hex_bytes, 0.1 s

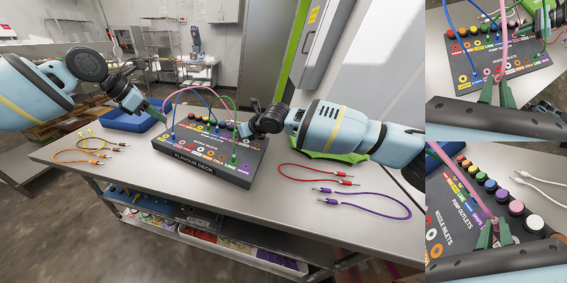R 106 337 505, -36 68 63, 86 -2 51, 14. L -169 217 424, 54 77 33, 51 1 -86, 14. Base. Head 0 37. Camera 1287, 0 60 80, 100 0 0

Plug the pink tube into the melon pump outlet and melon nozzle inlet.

7FC800804800800800FF5800800800800800800FFB800800800800800
